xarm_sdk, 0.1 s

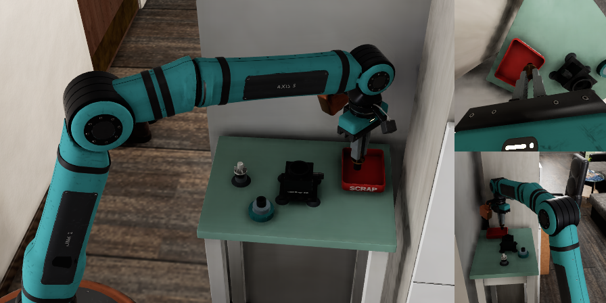R 835 -28 100, -1 0 -100, -93 -35 0, 11. Camera 255 -959 1065, 21 72 -66, 94 -32 -6
arm.set_servo_cartesian([835.3, -28.2, 99.7, 179.7, 0.2, -69.2])
arm.set_gripper_position(88)

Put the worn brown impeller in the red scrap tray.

arm.set_servo_cartesian([834.7, -28.3, 92.4, 179.9, 0.2, -69.1])
arm.set_gripper_position(0)
